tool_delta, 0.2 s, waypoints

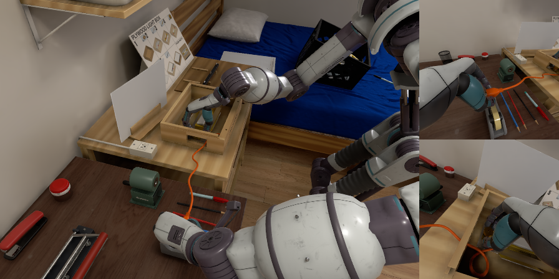R -20 725 859, -7 98 -19, -94 0 35, 29, tips 21 34 153, 34 83 155, 9 83 154. L -44 671 407, 9 84 53, 96 6 -26, 10, tips 21 -36 153, 24 -76 155, 9 -56 78. Base. Camera 764, 3 66 75, 100 -4 0

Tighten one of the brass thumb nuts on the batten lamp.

R509509501493500499501t500500500i500500500m500500501 L500500500500500500490t502477493i503523492m500500501
